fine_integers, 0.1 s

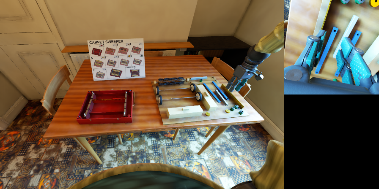R 608 -667 877, 0 1 -100, -4 100 1, 34. Base. Head -8 44. Camera 131 -13 1371, 71 -10 -70, -15 -99 0
60769,-66700,87721,-655,31389,186,3403,0,0,0,-1482,7761

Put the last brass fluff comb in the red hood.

60564,-69671,86738,302,31323,40,3703,12,0,4,-1482,7761
